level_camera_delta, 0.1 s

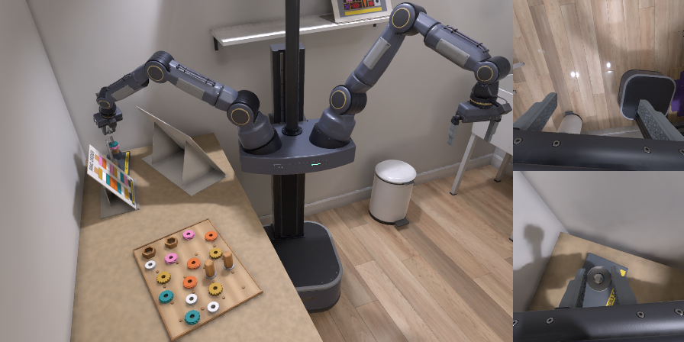R -716 764 1472, -34 86 37, 74 0 67, 33. L 644 609 1001, 0 100 0, -100 0 -8, 110. Base. Camera 1730, -3 57 82, 100 5 0

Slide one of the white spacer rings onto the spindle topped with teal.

R500532499500500500467 L500500500 B500500500
